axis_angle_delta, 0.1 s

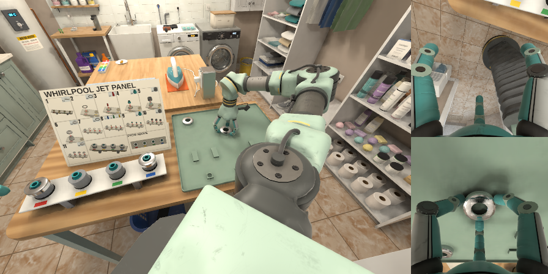R 279 -629 20, 0 0 -100, -24 97 0, 57, tips 0 -37 146, 32 18 147, -31 18 146. L 483 88 261, 0 0 -100, 0 -100 0, 142, tips 0 82 147, 71 -41 147, -71 -41 147. Base. Head -59 45. Camera 66 -72 557, 36 -61 -71, -86 -51 0

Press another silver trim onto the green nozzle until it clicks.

right position: 0.0 0.0 0.0; gripper: 4.0; thumb: 0.0 1.8 -0.5; index: -2.1 -1.2 -0.8; middle: 2.0 -1.1 -0.7
left position: 0.0 0.0 0.0
base: 0.0 0.0 0.0
